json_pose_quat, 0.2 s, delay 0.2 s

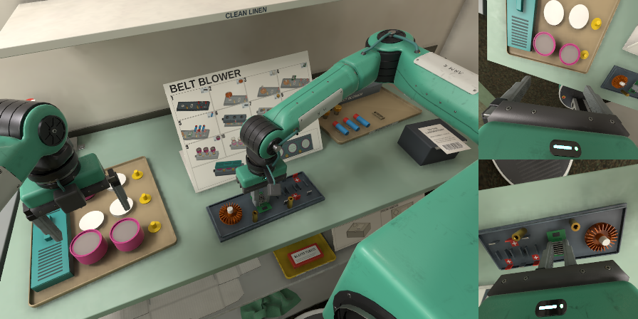R 452 38 33, -1 0 -100, 14 99 0, 19. L 490 389 188, 0 0 -100, 0 -100 0, 110. Base. Camera 96 294 610, 62 -35 -70, -52 -85 -4
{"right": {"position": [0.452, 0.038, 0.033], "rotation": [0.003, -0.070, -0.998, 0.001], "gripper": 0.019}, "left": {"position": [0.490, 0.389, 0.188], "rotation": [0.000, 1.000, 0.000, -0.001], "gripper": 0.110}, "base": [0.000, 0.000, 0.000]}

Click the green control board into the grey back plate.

{"right": {"position": [0.452, 0.038, 0.021], "rotation": [0.005, -0.070, -0.998, 0.001], "gripper": 0.000}, "left": {"position": [0.491, 0.390, 0.187]}}
